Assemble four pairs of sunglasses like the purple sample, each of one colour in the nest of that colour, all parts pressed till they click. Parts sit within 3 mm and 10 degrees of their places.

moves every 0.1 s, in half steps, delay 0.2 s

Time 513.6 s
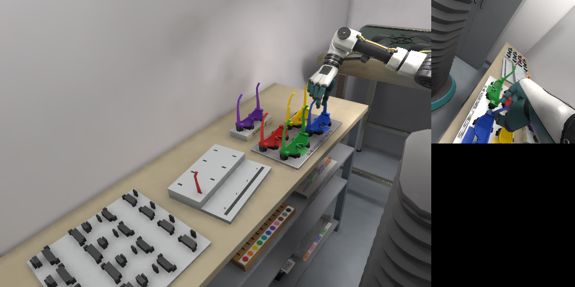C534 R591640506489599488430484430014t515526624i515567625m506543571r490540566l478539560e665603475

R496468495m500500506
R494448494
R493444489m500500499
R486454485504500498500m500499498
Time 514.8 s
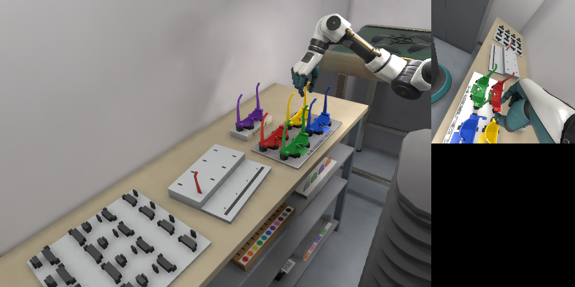C534 R576626505506600504414507449014t515526624i515567625m506543575r490540566l478539560e649608473

R500496496
hold
B501503503
R499498497 B504511512
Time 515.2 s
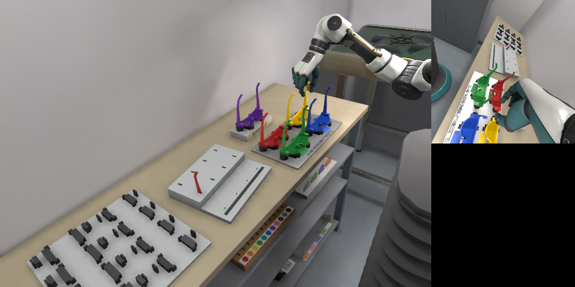C534 R577626505506600504414507449014t515526624i515567625m506543574r490540566l478539560e649608473

B508523524
B512534536
B516544546
B518552553
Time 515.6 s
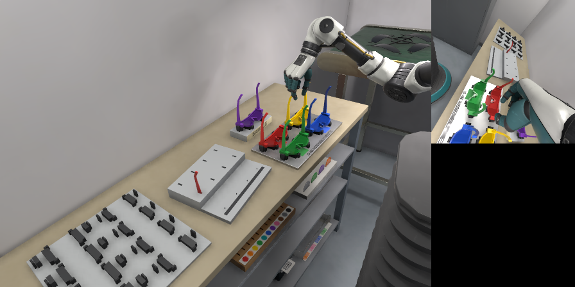C534 R565626498505600504417507444014t515526624i515567625m506543574r490540566l478539560e641608470

B519557559
B519559562
B519558561
B518555558
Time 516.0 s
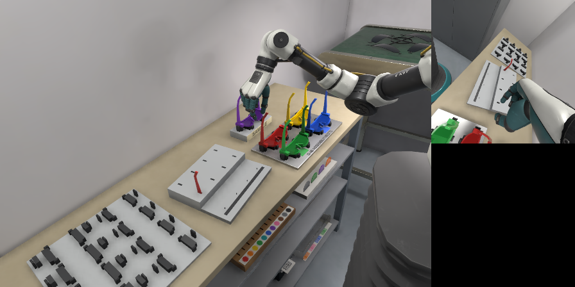C534 R524626468505600505428508431014t515526624i515567625m506543574r490540566l478539560e606608455

B516551554
B514543545
B511532534
B507521522
